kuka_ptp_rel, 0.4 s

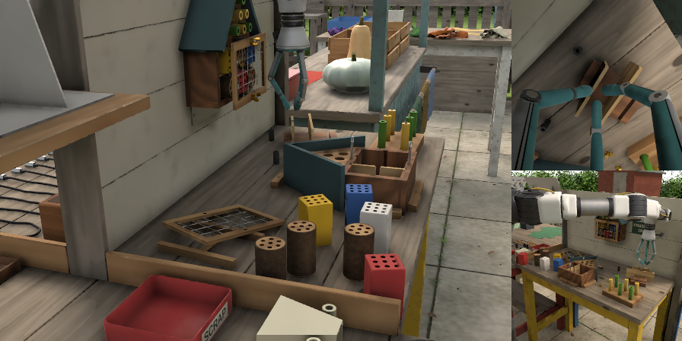R joints 100 74 -116 54 -78 79 -14, 496 -665 957, -1 1 -100, -99 13 1, 15, tips 0 -14 199, 12 7 199, -12 7 200. Torso joints 421. Base. Camera 738 821 1310, -9 -94 -34, -99 10 -2

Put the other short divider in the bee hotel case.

PTP_REL {A1 -0.46, A2 0.00, A3 0.06, A4 -0.01, A5 0.23, A6 -0.37, A7 0.26}
GRIP(15.5)
